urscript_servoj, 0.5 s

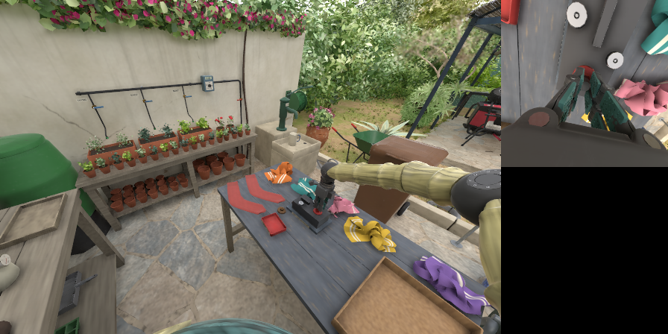R joints 103 -3 48 66 124 60 -19, 851 153 128, 0 -1 -100, 96 -29 0, 14. Torso joints 744. Base. Camera 120 55 812, 65 51 -56, 62 -78 0
servoj([1.8036, -0.0476, 0.8339, 1.1552, 2.1604, 1.0404, -0.3297])
rq_move(224)
set_torso([0.744])
set_base([0.000, 0.000, 0.0000])

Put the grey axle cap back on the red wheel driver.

servoj([1.7912, -0.0509, 0.8307, 1.1470, 2.1549, 1.0347, -0.3298])
rq_move(237)
set_base([0.000, 0.000, 0.0002])
